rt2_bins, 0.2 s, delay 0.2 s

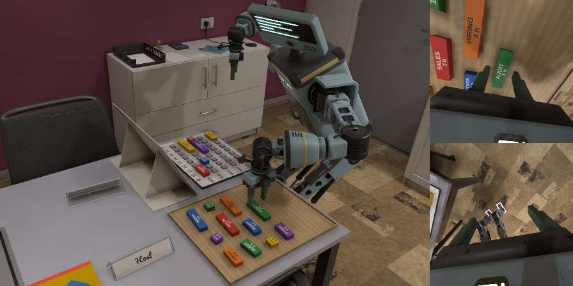R 334 -332 229, 0 1 -100, -35 -94 -1, 110. L 440 523 62, -1 0 -100, -93 -38 1, 48. Base. Camera 839 1611 945, -18 -85 -50, -98 19 4

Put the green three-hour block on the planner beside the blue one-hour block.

0 128 128 128 128 128 128 0 128 128 128 128 128 128 144 128 128 128
